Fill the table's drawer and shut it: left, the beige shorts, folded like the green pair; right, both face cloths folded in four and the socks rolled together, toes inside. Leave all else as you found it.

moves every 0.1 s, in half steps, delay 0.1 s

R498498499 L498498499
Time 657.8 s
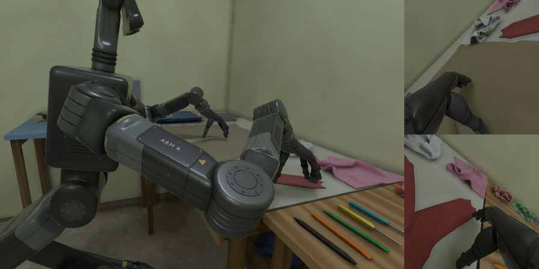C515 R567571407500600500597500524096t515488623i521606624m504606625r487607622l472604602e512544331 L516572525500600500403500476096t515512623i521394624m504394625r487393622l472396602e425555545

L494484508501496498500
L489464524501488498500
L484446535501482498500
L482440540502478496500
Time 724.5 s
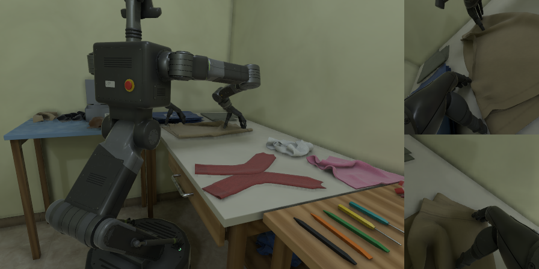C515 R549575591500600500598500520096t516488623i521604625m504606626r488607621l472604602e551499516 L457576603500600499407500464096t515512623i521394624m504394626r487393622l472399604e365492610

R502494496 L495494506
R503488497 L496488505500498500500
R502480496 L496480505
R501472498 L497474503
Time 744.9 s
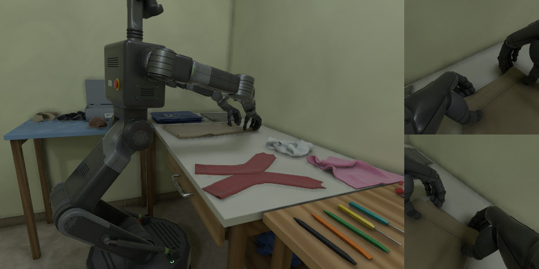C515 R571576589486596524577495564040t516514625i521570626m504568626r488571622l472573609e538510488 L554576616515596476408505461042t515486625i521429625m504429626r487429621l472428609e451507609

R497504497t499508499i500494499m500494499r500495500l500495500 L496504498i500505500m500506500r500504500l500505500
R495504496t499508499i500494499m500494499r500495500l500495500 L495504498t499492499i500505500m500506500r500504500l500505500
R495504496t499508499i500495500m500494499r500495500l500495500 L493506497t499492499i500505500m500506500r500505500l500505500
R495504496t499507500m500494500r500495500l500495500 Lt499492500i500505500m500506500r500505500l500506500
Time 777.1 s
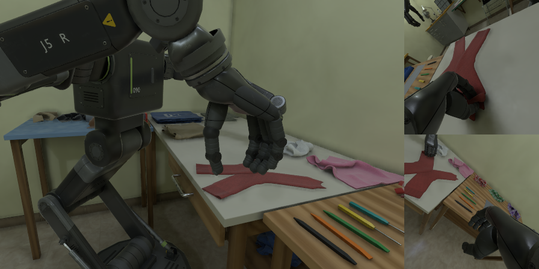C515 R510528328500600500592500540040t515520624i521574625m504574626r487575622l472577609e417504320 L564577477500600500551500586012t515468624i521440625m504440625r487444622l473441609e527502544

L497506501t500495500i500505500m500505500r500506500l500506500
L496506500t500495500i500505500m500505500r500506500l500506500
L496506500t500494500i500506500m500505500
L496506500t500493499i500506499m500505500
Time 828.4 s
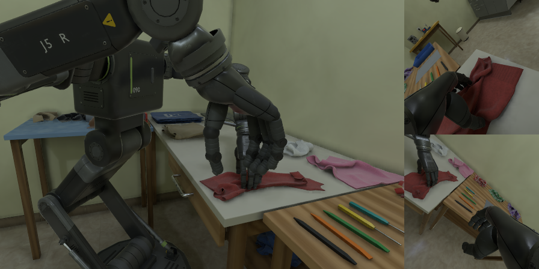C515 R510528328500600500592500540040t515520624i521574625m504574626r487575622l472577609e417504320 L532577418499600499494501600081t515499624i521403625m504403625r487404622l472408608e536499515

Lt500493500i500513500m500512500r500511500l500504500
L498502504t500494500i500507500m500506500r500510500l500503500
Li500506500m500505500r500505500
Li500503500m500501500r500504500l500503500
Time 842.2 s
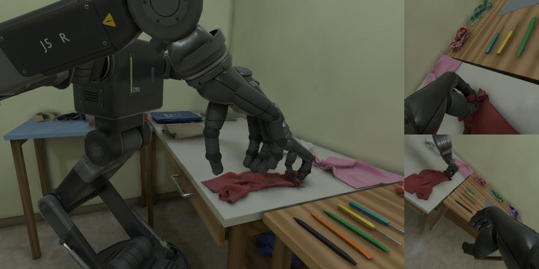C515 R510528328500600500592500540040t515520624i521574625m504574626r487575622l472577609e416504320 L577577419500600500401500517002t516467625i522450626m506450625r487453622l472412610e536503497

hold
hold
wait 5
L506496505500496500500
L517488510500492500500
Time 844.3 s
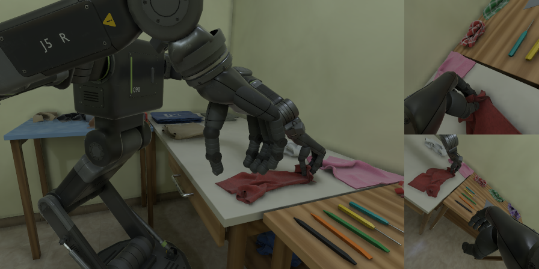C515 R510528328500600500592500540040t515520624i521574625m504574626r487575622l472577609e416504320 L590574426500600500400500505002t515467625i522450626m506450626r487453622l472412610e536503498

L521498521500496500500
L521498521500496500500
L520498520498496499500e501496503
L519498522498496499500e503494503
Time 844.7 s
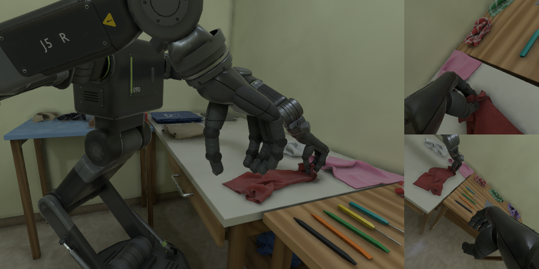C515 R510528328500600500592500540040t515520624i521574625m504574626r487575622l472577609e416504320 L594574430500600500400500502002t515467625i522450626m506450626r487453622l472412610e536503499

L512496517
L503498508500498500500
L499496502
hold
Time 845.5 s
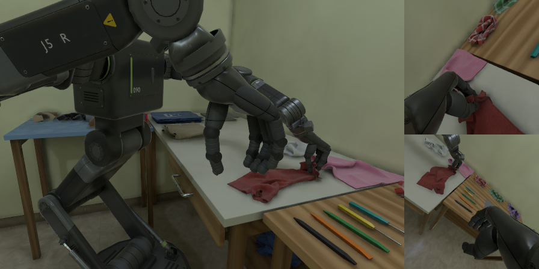C515 R511528329500600500591500541040t515520624i521574625m504574626r487575622l472577609e417504320 L597574432500600500400500499002t515467625i522450626m506450626r487453622l472412610e537502500

R531506571500488500500
R533510572500488500500
R530514573498488499500
R530518573498486499500
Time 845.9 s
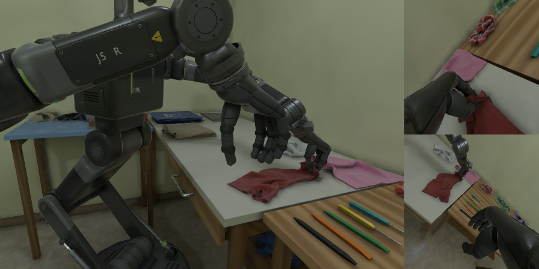C515 R518530344500600500587500549040t515520624i521574625m504574626r487575622l472577609e426507322 L597574432500600500400500499002t515467625i522450626m506450626r487453622l472412610e537502500

R532522574500486500500
R533526572500484500500
R534530570501484498500
R532534570501486498500e545518518
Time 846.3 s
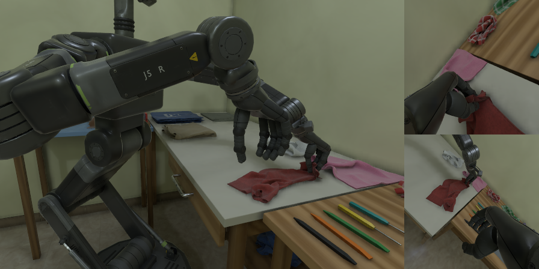C515 R525535358500600500582500557040t515520624i521574625m504574626r487575622l472577609e436512325 L597574432500600500400500499002t515467625i522450626m506450626r487453622l472412610e537502500

R530538569500486500500
R528538563500484500500
R527540561500484500500
R528542559500486500500
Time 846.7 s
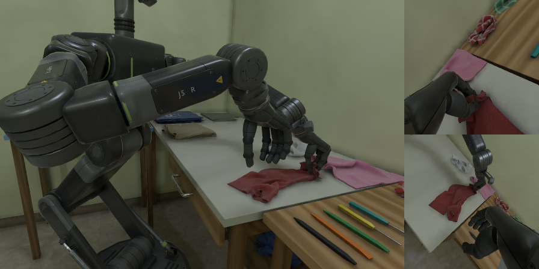C515 R531543372500600500575500566040t515520624i521574625m504574626r487575622l472577609e445516329 L597574432500600500400500499002t515467625i522450626m506450626r487453622l472412610e537502500

R527544556501486498500
R525546551499486497500
R522546548498486499500
R522542543500486500500
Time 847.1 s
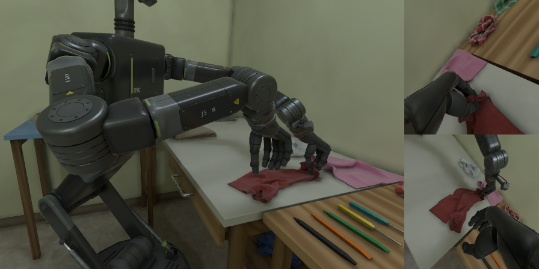C515 R537553383500600500568500574040t515520624i521574625m504574626r487575622l472577609e453521335 L597574432500600500400500499002t515467625i522450626m506450626r487453622l472412610e537502500

R521542540500486500500
R517546536500490500500
R515548531501494498500
R514550528501496498500
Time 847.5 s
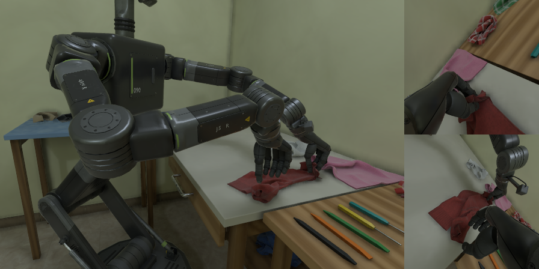C515 R542562392499600500561501580040t515520624i521574625m504574626r487575622l472577609e459526341 L597574432500600500400500499002t515467625i522450626m506450626r487453622l472412610e537502500

R512546523500496500500
R507528514
hold
R497498501499500497500
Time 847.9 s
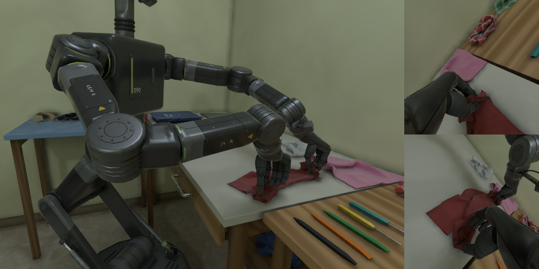C515 R544572396499600500558500581040t515520624i521574625m504574626r487575622l472577609e461530346 L597574432500600500400500499002t515467625i522450626m506450626r487453622l472412610e537502500

hold
hold
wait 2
R498498499
R499498497
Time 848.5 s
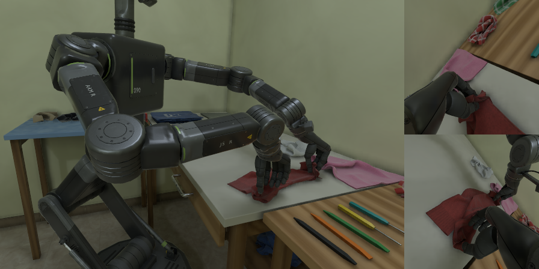C515 R544572396500600500558500581040t515520624i521574625m504574626r487575622l472577609e461530346 L597574432500600500400500499002t515467625i522450626m506450626r487453622l472412610e537502500

hold
hold
hold
R499500502
R497506501
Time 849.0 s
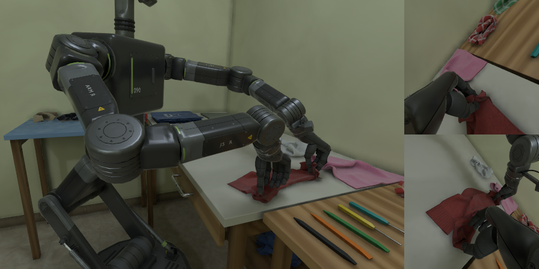C515 R544572396500600500558500581040t515520624i521574625m504574626r487575622l472577609e461530345 L597574432500600500400500499002t515467625i522450626m506450626r487453622l472412610e537502500

R498510499
R496510498
R498510499
R496510498
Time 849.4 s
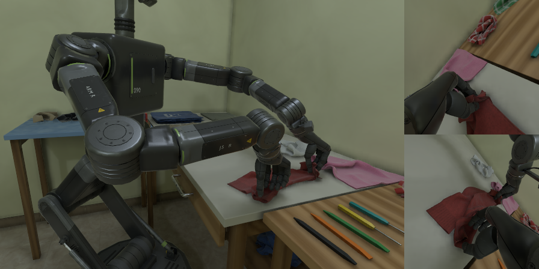C515 R544574396500600500558500581040t515520624i521574625m504574626r487575622l472577609e461531346 L597574432500600500400500499002t515467625i522450626m506450626r487453622l472412610e537502500

R498510499
R498508499
R498508499502500501500
hold
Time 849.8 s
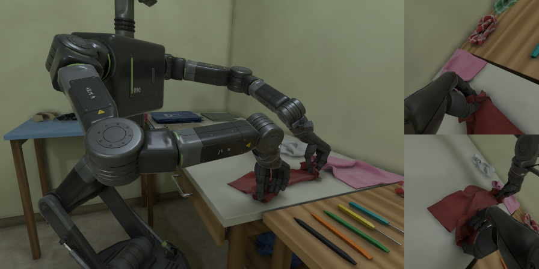C515 R544576395500600500558500581040t515520624i521574625m504574626r487575622l472577609e460532346 L597574432500600500400500499002t515467625i522450626m506450626r487453622l472412610e537502500

hold
R497498501
Rt500502500i500498500m500497500r500497500l500497500
Rt500505500i500495500m500494500r500495500l500494500
Ri500495500r500495500l500494500
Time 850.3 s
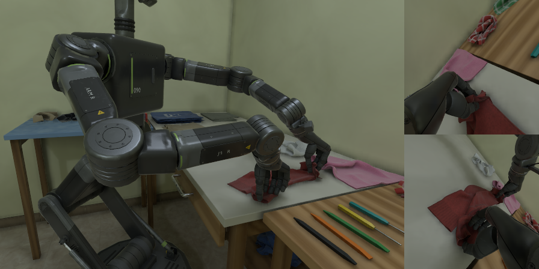C515 R544577395500600501558500581037t515521624i521573625m504573626r487573622l472575609e460532346 L597574432500600500400500499002t515467625i522450626m506450626r487453622l472412610e537502500

Rt500504500i500495500m500494500r500495500l501494500
Rt500504500i500495500m500494500r500495500l501495500
Rt500504500i500495500m500494500r500495500l500495500
Rt500504500i500495500m500494500r500495500l500496500
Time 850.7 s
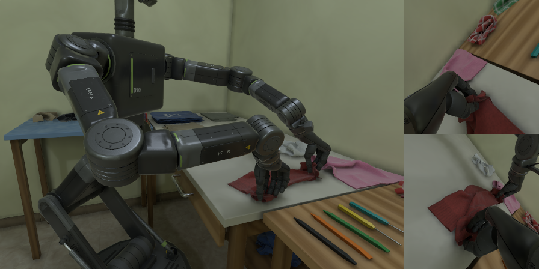C515 R544577395500600501558500581025t515526624i521566626m504565626r487567622l473568609e460532346 L597574432500600500400500499002t515467625i522450626m506450626r487453622l472412610e537502500

Rt500505500i500494500m500494500r500495500l500495500
Rt500505500i500494500m500494500r500495500l500495500
Rt500505500i500494500m500494500r500494500l500495500
Rt500505500i500494500m500494500r500494500l500495500
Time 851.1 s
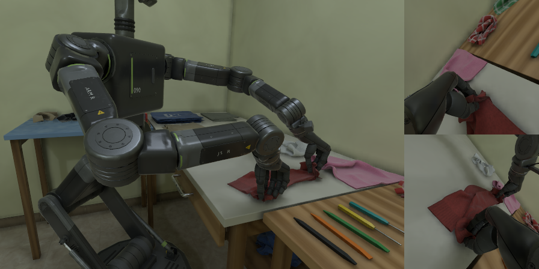C515 R544577395500600501558500581012t515531625i521560626m504558626r487560622l472561609e460532346 L597574432500600500400500499002t515467625i522450626m506450626r487453622l472412610e537502500

Rt500505500i500494500m500494500r500494500l500495500
Rt500505500i500493500m500494500r500494500l500495500
Rt500506500i500493499m500493499r500494500l500495500
Rt500507499i500493498r500494500l500495500
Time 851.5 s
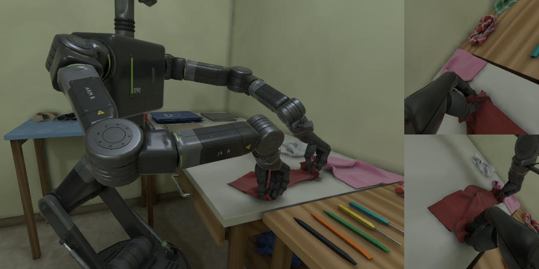C515 R544577395500600501558500581002t515535625i521553626m504551627r487553622l472555609e460532346 L597574432500600500400500499002t515467625i522450626m506450626r487453622l472412610e537502500

Rt500507499i500494498l500495500
Rt501516495i499492497m501494497r500497499
Rt503528489i498486494m502491495
Rt504537482i497480491m502488493
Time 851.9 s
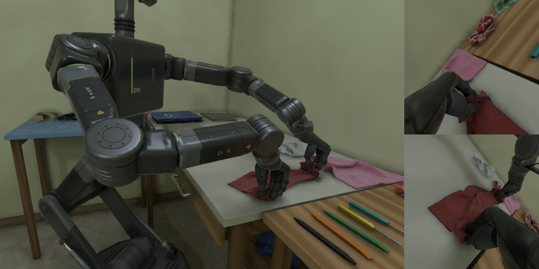C515 R544577395500600501558500581000t515536626i522551626m503550627r487547622l472550609e460532346 L597574432500600500400500499002t515467625i522450626m506450626r487453622l472412610e537502500

hold
hold
Rt505536482
hold
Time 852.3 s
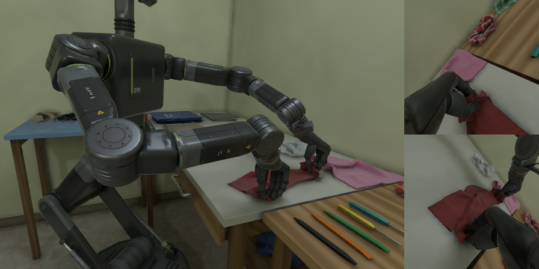C515 R544577395500600501558500581000t514538625i522550626m502549626r487547621l472549609e460532346 L597574432500600500400500499002t515467625i522450626m506450626r487453622l472412610e537502500

hold
R499480502498502499500i497480490
R497460503498504499500e505478489
R497452503500506500500
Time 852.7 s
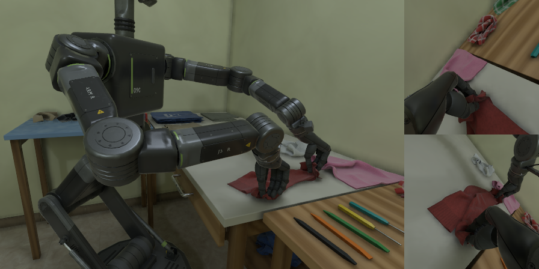C515 R544575395500600500559500581000t514538625i522550626m502549626r487547621l472549609e460532346 L597574432500600500400500499002t515467625i522450626m506450626r487453622l472412610e537502500

R495460506500506500500
R494468513500506500500
R493472521500508500500
R489476534500510500500
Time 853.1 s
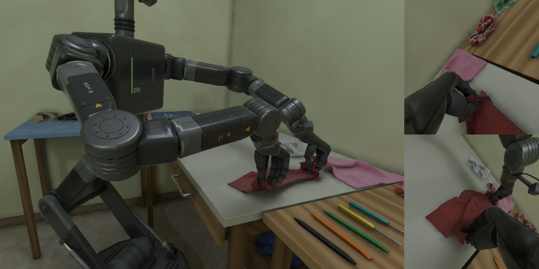C515 R543567397500600500562500578000t514539625i522551626m502549626r487547621l472549609e460528344 L597574432500600500400500499002t515467625i522450626m506450626r487453622l472412610e537502500

R486478546500510500500
R484480554500510500500
R483480556500510500500
R481484555500510500500
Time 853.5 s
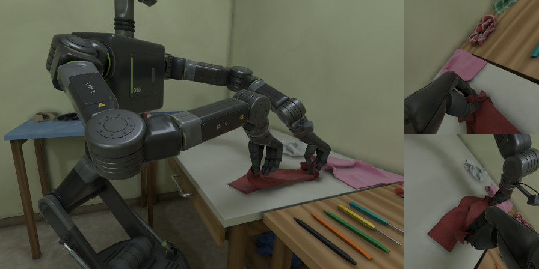C515 R540563406500600500568500573000t514539625i522551626m502549626r487547621l472549609e462528345 L597574432500600500400500499002t515467625i522450626m506450626r487453622l472412610e537502500

R484486550500510500500
R486490535500508500500
R489494524500508500500
R489500510500508500500
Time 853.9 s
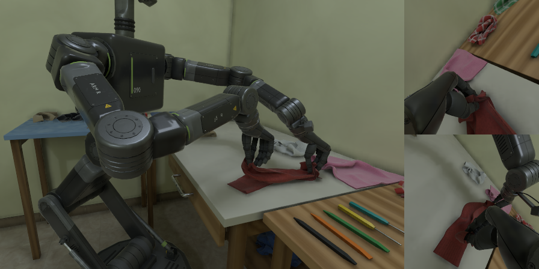C515 R538561415500600500573500569000t514539625i522551626m502549626r487547621l472549609e464529347 L597574432500600500400500499002t515467625i522450626m506450626r487453622l472412610e537502500

R487508500
R484518493500504500500
R479526488
R478532481500502500500
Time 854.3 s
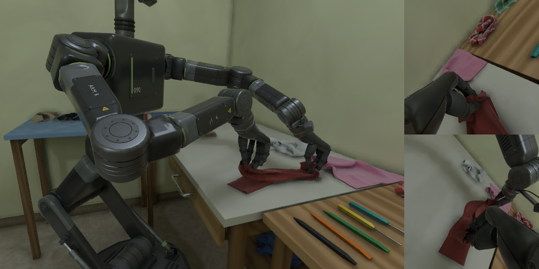C515 R535564415500600500575500566000t514539625i522551626m502549626r487547621l472549609e462530347 L597574432500600500400500499002t515467625i522450626m506450626r487453622l472412610e537502500

R479534477500502500500
R485522484500502500500
hold
hold
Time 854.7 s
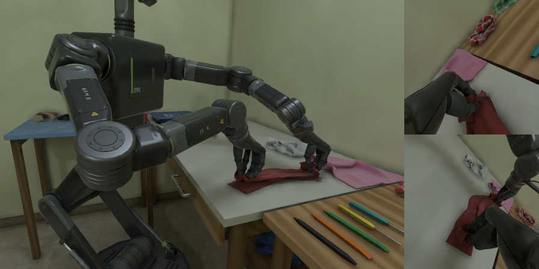C515 R532569411500600500576500565000t514539625i522551626m502549626r487547621l472549609e456533344 L597574432500600500400500499002t515467625i522450626m506450626r487453622l472412610e537502500

R499498502
hold
hold
hold
hold
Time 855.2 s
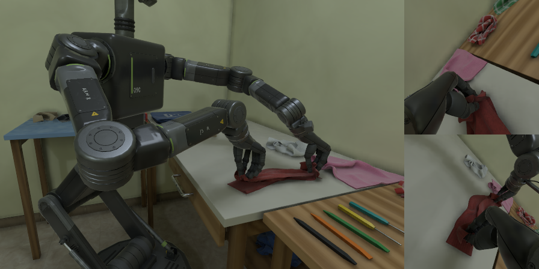C515 R532569411500600500576500565000t514539625i522551626m502549626r487547621l472549609e456533344 L597574432500600500400500499002t515467625i522450626m506450626r487453622l472412610e537502500

hold
hold
hold
hold
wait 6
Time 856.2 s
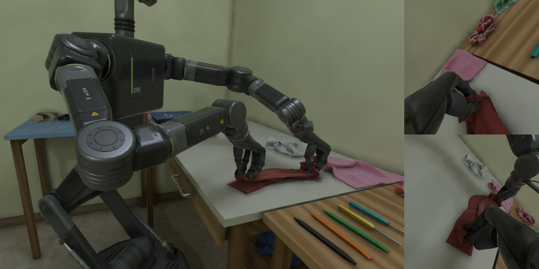C515 R532569411500600500576500565000t514539625i522551626m502549626r487547621l472549609e456533344 L597574432500600500400500499002t515467625i522450626m506450626r487453622l472412610e537502500

hold
hold
hold
hold
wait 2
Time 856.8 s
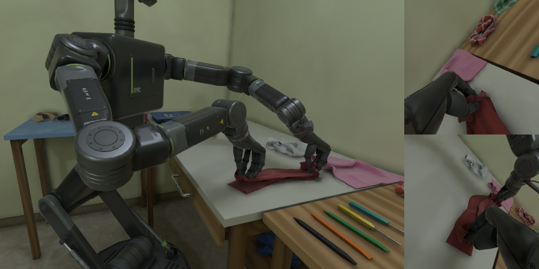C515 R532569411500600500576500565000t514539625i522551626m502549626r487547621l472549609e456533344 L597574432500600500400500499002t515467625i522450626m506450626r487453622l472412610e537502500

hold
hold
hold
hold
hold
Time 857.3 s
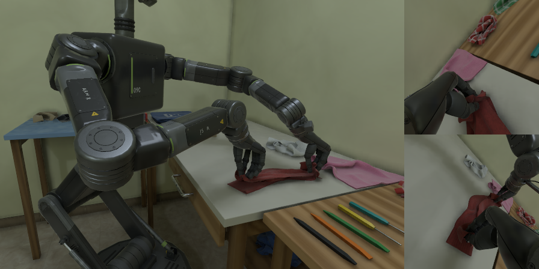C515 R532569411500600500576500565000t514539625i522551626m502549626r487547621l472549609e456533344 L597574432500600500400500499002t515467625i522450626m506450626r487453622l472412610e537502500

Rt505534483
hold
hold
hold
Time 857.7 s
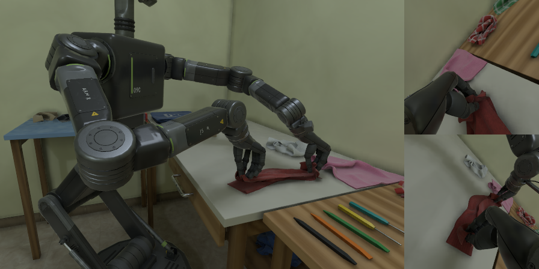C515 R532569411500600500576500565000t514540625i522551626m502549626r487547621l472549609e456533344 L597574432500600500400500499002t515467625i522450626m506450626r487453622l472412610e537502500

Ri497479490
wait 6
Rm503489494
hold
hold
hold
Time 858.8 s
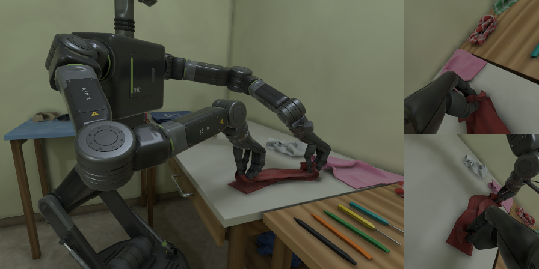C515 R532569411500600500576500565000t514540624i522551626m503549626r487547621l472549609e456533344 L597574432500600500400500499002t515467625i522450626m506450626r487453622l472412610e537502500

hold
hold
R499508497
R498518495
R499526493
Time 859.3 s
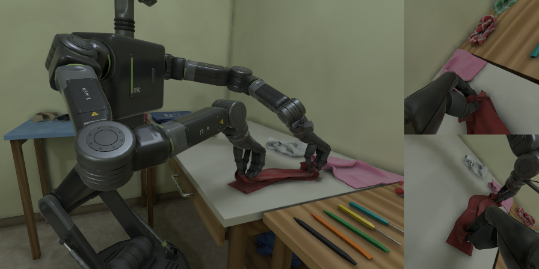C515 R532570411500600500576500565000t515540624i522551626m503549626r487547621l472549609e456533344 L597574432500600500400500499002t515467625i522450626m506450626r487453622l472412610e537502500

R499522493
R500514496
hold
hold
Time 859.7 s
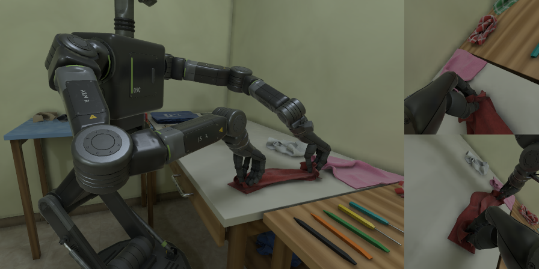C515 R532575410500600500576500565000t515540624i522551626m503549626r487547621l472549609e455535344 L597574432500600500400500499002t515467625i522450626m506450626r487453622l472412610e537502500

hold
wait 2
Rt504527487i497485493m501493495r500504501l499503501
Rt502506496i499504500m500508499r500511501l498513501
Rt500485500i497517500m501515500r499521501l499520501
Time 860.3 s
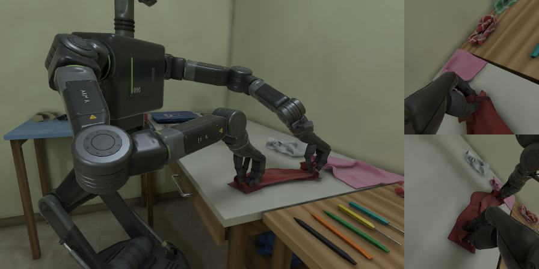C515 R532575410500600500576500565000t515541624i526549625m503551626r487549622l471551610e455535344 L597574432500600500400500499002t515467625i522450626m506450626r487453622l472412610e537502500

Rt500479501i496521501m501517500r500523501l501520500
Rt500479501i498516499m501514499r501514499l502512499
Rt500491500i499509499m500509499r501506499l502507499
Rl501503499
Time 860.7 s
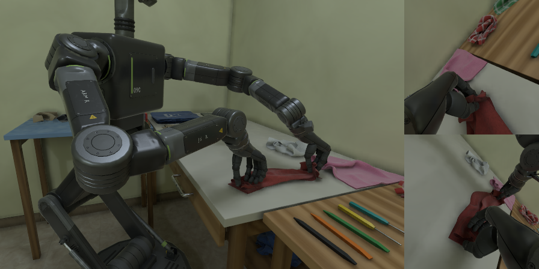C515 R532575410500600500576500565033t515522624i522570625m504570625r488572622l472573610e455535344 L597574432500600500400500499002t515467625i522450626m506450626r487453622l472412610e537502500

hold
hold
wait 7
R498492499
R498482499
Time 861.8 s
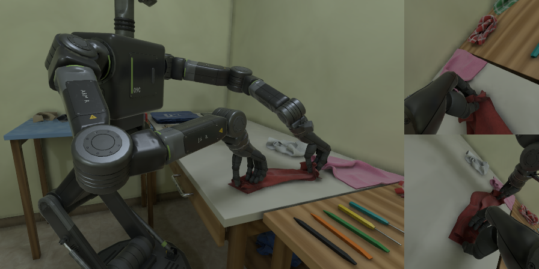C515 R532575410500600500576500565037t515521624i521573625m504573625r488573622l472575609e455535344 L597574432500600500400500499002t515467625i522450626m506450626r487453622l472412610e537502500

R497470501
R499460502
R499454502
R497454501
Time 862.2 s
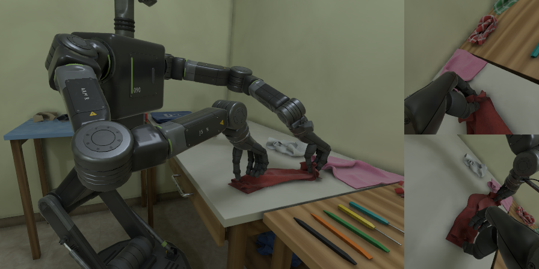C515 R532569410500600500576500565037t515521624i521573625m504573625r488573622l472575609e456533344 L597574432500600500400500499002t515467625i522450626m506450626r487453622l472412610e537502500

R499460497500496500500
R501466492500490500500
R505470485500484500500
R509470476500484500500
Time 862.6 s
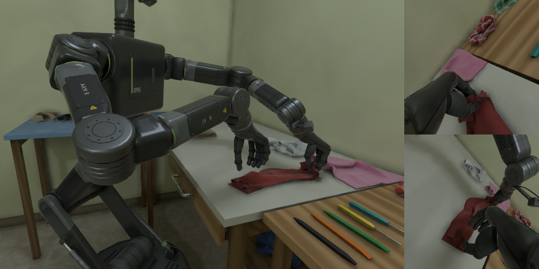C515 R532561409500600500573500568037t515521624i521573625m504573625r488573622l472575609e458529342 L597574432500600500400500499002t515467625i522450626m506450626r487453622l472412610e537502500

R511470466500484500500
R514470456500484500500
R517472448500482500500
R520474441500482500500
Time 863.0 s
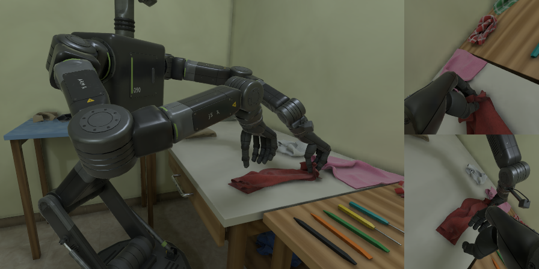C515 R535555401500600500564500576037t515521624i521573625m504573625r488573622l472575609e458525340 L597574432500600500400500499002t515467625i522450626m506450626r487453622l472412610e537502500

R522476433500484500500
R525476426501484498500
R527478420500484500500
R530478415500484500500
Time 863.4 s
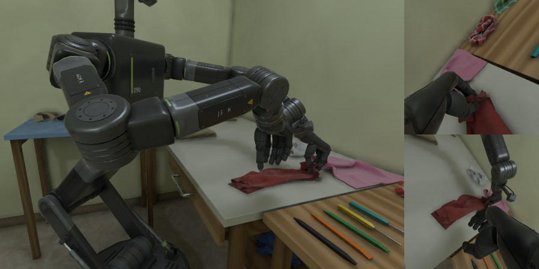C515 R541551386500600500555500584037t515521624i521573625m504573625r488573622l472575609e459521339 L597574432500600500400500499002t515467625i522450626m506450626r487453622l472412610e537502500

R532480409500484500500
R533482407498484499500
R523486434498488499500
R508492473
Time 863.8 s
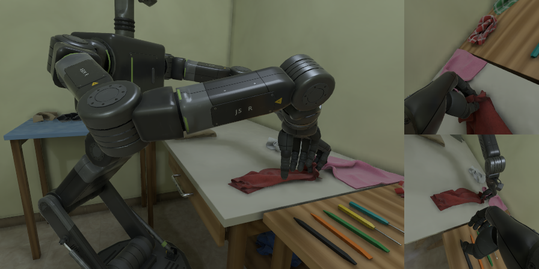C515 R548547367500600500545500589037t515521624i521573625m504573625r488573622l472575609e464515340 L597574432500600500400500499002t515467625i522450626m506450626r487453622l472412610e537502500

hold
hold
R497498501
Re501492498 L497494501501500498500
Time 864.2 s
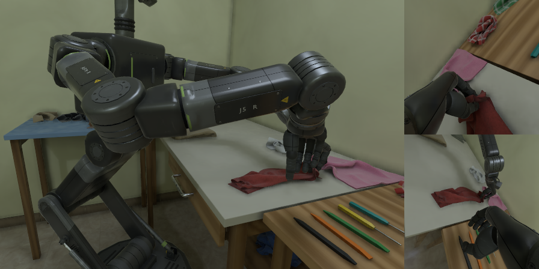C515 R548547366500600500544500590037t515521624i521573625m504573625r488573622l472575609e465514341 L597574432500600500400500499002t515467625i522450626m506450626r487453622l472412610e537502500

L497490501500500496500
L497486501501500494500
L497486503501498494500
L495486502500498496500
